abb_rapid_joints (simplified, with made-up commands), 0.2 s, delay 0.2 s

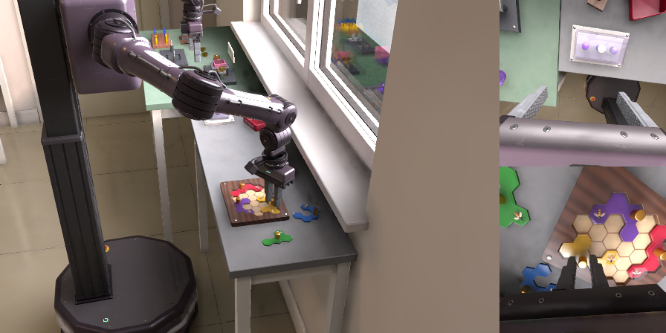R joints 79 61 -106 92 -64 -6 88, 454 -347 32, 0 0 -100, -54 84 0, 20. L joints -18 115 16 132 -71 15 142, 349 322 234, 0 0 -100, 0 -100 0, 110. Torso joints 739. Base. Camera 76 -1529 936, 21 82 -54, 97 -25 1
T_ROB_R: MoveAbsJ [78.6,60.7,-105.9,91.6,-64.0,-6.5,87.7], v10, fine, tool0;
T_ROB_R: g_MoveTo 20.4;
T_ROB_L: MoveAbsJ [-17.9,114.6,16.2,131.8,-71.5,15.0,141.6], v10, fine, tool0;
T_ROB_L: g_MoveTo 110.0;
Set_torso [739.4];
Set_base [0.0,0.0,0.0];

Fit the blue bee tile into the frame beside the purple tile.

T_ROB_R: MoveAbsJ [78.6,61.9,-105.6,92.7,-63.4,-6.4,87.4], v30, fine, tool0;
T_ROB_R: g_MoveTo 22.1;
